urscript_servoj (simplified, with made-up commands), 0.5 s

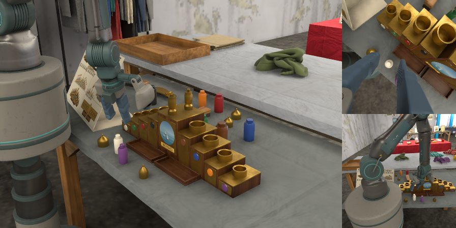R joints 55 42 134 77 21 13, 310 -245 847, 27 22 -94, 59 -81 -2, 47. Torso joints 252. Base. Camera -52 -1373 1340, 39 84 -38, 90 -43 -3
servoj([0.9558, 0.7381, 2.3428, 1.3511, 0.3670, 0.2219])
rq_move(123)
set_torso([0.252])
set_base([0.000, 0.000, 0.0000])

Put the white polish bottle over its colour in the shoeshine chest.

servoj([0.9785, 0.8424, 2.3333, 1.5668, 0.3826, -0.1016])
